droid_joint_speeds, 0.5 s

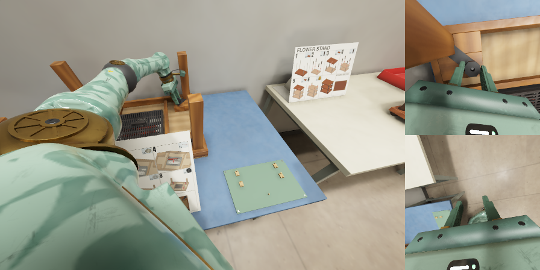R joints 122 62 -84 92 138 -129 107, 551 -391 356, 20 -4 -98, -49 -87 -6, 45. L joints 84 66 -86 34 139 -88 -60, 510 647 73, 17 -20 -96, -76 -65 0, 35. Torso joints 216. Base. Head 48 50. Camera 174 58 544, 43 48 -77, 74 -67 0

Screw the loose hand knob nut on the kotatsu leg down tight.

[-0.02, -0.01, 0.00, -0.01, -0.01, 0.01, -0.01, 0.59, 0.18, 0.32, -0.35, 0.78, -0.51, 0.68, 1.79, 0.59, 0.002, 0.000, 0.000, 0.002, 0.00, 0.00]
